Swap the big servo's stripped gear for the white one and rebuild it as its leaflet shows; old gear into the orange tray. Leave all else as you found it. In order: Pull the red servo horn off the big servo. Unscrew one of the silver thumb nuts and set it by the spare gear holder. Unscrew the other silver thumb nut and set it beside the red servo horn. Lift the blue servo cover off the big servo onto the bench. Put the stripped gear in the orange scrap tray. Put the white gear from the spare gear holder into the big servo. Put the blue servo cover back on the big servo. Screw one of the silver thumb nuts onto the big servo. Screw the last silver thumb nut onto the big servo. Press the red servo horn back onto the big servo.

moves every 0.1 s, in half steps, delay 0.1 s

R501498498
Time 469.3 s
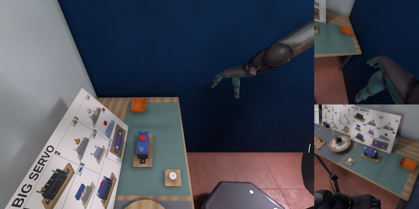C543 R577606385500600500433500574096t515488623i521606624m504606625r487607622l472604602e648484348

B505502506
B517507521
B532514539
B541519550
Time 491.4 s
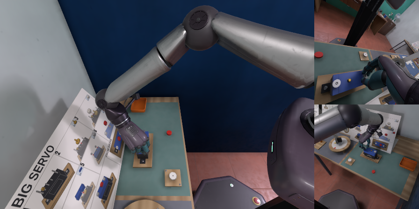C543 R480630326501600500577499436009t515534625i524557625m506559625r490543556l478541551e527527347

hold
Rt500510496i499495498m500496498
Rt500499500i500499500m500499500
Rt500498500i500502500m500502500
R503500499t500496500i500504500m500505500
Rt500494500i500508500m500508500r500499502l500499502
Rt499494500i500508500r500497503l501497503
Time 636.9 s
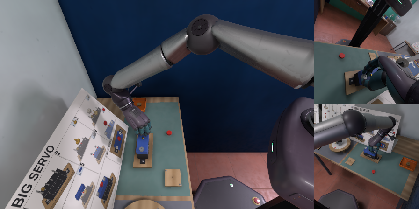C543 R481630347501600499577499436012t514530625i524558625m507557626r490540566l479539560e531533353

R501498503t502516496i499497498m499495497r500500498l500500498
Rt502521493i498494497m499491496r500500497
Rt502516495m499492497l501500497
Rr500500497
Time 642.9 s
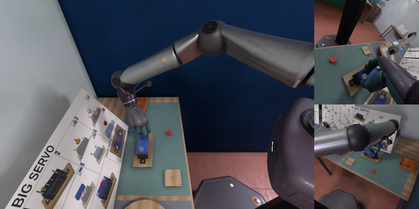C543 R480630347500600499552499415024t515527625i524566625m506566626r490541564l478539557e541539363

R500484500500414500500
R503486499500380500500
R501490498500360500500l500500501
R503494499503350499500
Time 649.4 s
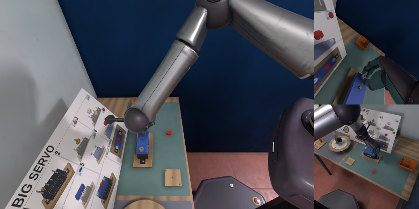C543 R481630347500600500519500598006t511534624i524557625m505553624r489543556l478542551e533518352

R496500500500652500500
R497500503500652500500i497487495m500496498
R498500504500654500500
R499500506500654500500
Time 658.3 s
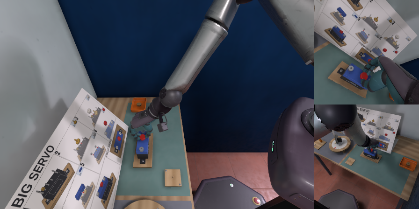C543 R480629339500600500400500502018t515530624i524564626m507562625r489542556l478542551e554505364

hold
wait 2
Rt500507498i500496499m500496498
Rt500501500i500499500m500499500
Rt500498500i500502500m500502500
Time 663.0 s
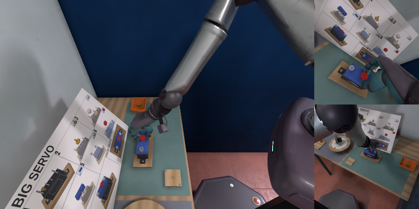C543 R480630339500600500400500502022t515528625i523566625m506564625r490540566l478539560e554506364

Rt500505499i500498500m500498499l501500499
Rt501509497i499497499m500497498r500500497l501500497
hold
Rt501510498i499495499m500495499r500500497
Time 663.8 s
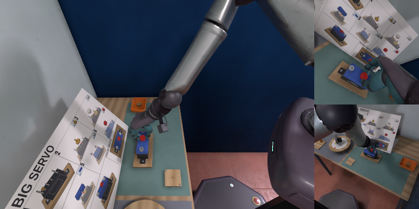C543 R480630339500600500400500502019t515530624i524565626m506563626r490540561l479539555e553506364

hold
Rr500501498l500501498
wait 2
R503496499t500504499i500497499m500498499
Rt499500500i500499500m500499500l500499501
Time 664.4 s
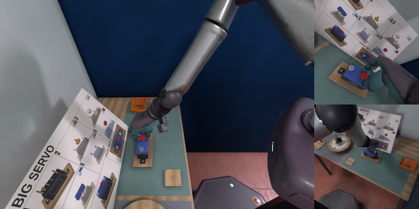C543 R480630339500600500400500502019t515530624i524565626m506563626r490541558l479540552e554506364

Rt500498500i500502500m500502500
Rt500496500i500505500m500504500
Rt500490500i500511500m500512500r500500502l500500502
Rt500480500i500520500m500522500l501499502
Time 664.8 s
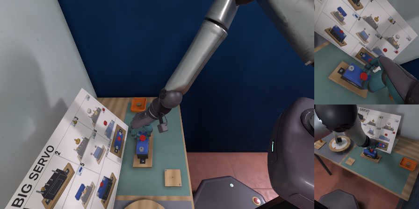C543 R480629339500600500400500502024t515527625i524567626m506565626r490541558l478539553e554506364

Rt500483500i500516500m500518500r500501504l501499503
Rr500500504
Rl500500502
Rl500500502
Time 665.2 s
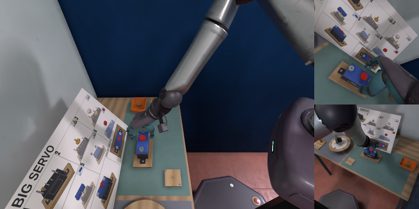C543 R480629339500600500400500502061t515509625i524585626m506585626r490541562l479538556e554506364

Rr500500502
Rl500500502
Rr500500502
Rl500501501
R502492501r500500501
R502478501
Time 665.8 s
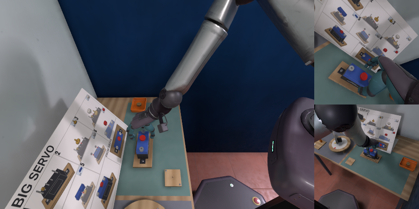C543 R480629339500600500400500502063t515508625i524586626m506586626r491540565l479539559e554506364

R502456501
R503436499
R509416499
R522398499
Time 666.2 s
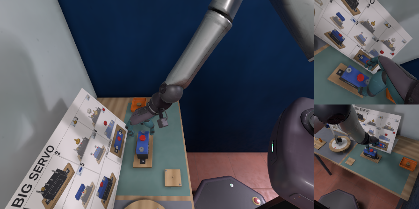C543 R480622339500600500400500502063t515508625i524586626m506586626r491541566l479539559e555500361

R546392500
R574402499
R598428499
R613456501e608460507
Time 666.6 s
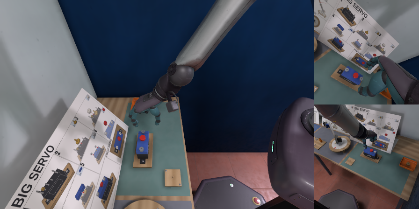C543 R488605339500600500400500502063t515508625i524586626m506586626r491541566l479539559e563483353

R607480500e599482518
R587492500e581494520
R559498499e552498511
Re526498505
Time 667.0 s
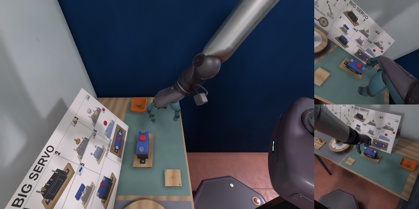C543 R505601339500600500400500502063t515508625i524586626m506586626r491541566l479539559e580478355

R513500499
hold
hold
hold
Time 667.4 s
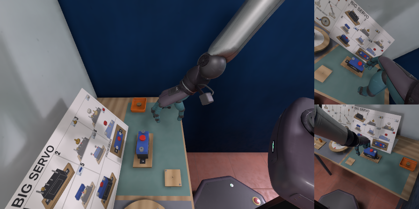C543 R508601339500600500400500502063t515508625i524586626m506586626r491541566l479539559e584478356

hold
hold
hold
hold
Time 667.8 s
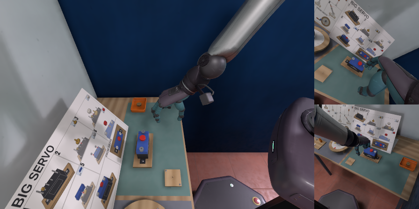C543 R508601339500600500400500502063t515508625i524586626m506586626r491541566l479539559e584477356

hold
hold
hold
hold
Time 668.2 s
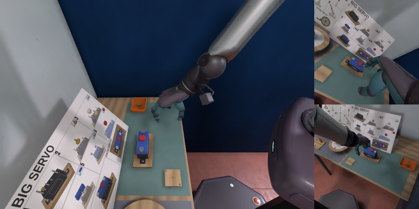C543 R508601339500600500400500502063t515508625i524586626m506586626r491541566l479539559e584477356

done
